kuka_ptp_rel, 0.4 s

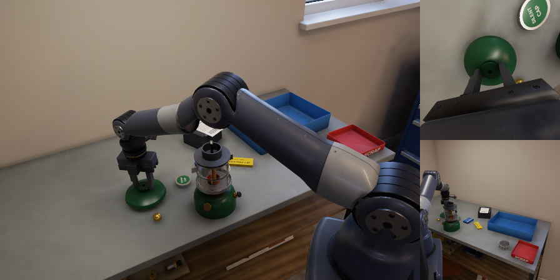R joints 14 74 36 0 70 -111, 690 -153 55, 0 0 -100, -99 -13 0, 41. Torso joints 543. Base. Camera 232 449 710, 28 -77 -57, -95 -31 -6

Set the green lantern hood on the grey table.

PTP_REL {A1 0.02, A2 1.45, A3 -0.30, A4 0.00, A5 -1.14, A6 -0.02}
GRIP(33.7)
